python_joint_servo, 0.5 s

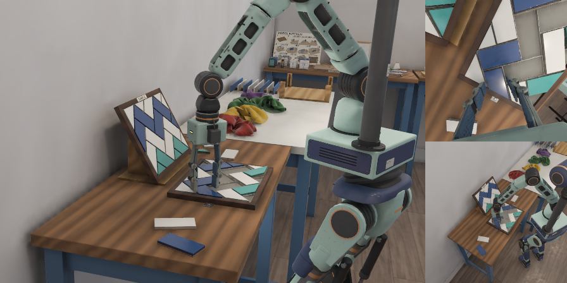R joints -62 37 -1 108 2 35 76, 260 415 45, -1 0 -100, -29 -96 0, 56. Torso joints 399. Base. Camera -638 1360 554, 65 -70 -29, -72 -69 4
arm.servo_j([-1.077, 0.645, -0.020, 1.880, 0.031, 0.617, 1.325])
arm.gripper.move(0.056)
torso.move(0.399)
base.move(0.000, 0.000, 0.000)

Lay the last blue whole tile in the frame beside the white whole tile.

arm.servo_j([-1.196, 0.686, 0.012, 1.713, 0.001, 0.739, 1.362])
arm.gripper.move(0.063)
